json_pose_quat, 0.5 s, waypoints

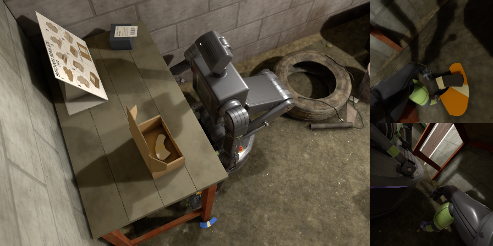R 202 -296 243, 19 32 -93, 45 81 37, 70, tips 15 4 124, 24 89 125, 6 89 126, -10 40 66, -21 39 59. L 300 315 15, -1 0 -100, -99 16 1, 46, tips 15 -16 124, 23 -78 125, 6 -77 125, -10 -40 66, -21 -39 60. Base. Camera 524 772 1995, -19 -45 -87, -91 42 -2
{"right": {"position": [0.202, -0.296, 0.243], "rotation": [0.051, 0.248, 0.950, 0.182], "gripper": 0.070, "thumb": [0.015, 0.004, 0.124], "index": [0.024, 0.089, 0.125], "middle": [0.006, 0.089, 0.126], "ring": [-0.010, 0.040, 0.066], "little": [-0.021, 0.039, 0.059]}, "left": {"position": [0.300, 0.315, 0.015], "rotation": [0.001, 0.648, -0.762, -0.003], "gripper": 0.046, "thumb": [0.015, -0.016, 0.124], "index": [0.023, -0.078, 0.125], "middle": [0.006, -0.077, 0.125], "ring": [-0.010, -0.040, 0.066], "little": [-0.021, -0.039, 0.060]}, "base": [0.000, 0.000, 0.000]}

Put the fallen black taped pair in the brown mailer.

{"right": {"position": [0.203, -0.296, 0.243], "rotation": [0.051, 0.248, 0.950, 0.181], "thumb": [0.015, 0.005, 0.125], "middle": [0.006, 0.088, 0.125], "ring": [-0.010, 0.040, 0.065]}, "left": {"position": [0.300, 0.314, 0.015], "rotation": [0.001, 0.647, -0.762, -0.004], "gripper": 0.037, "thumb": [0.015, -0.021, 0.124], "index": [0.023, -0.073, 0.125], "middle": [0.006, -0.073, 0.125]}}
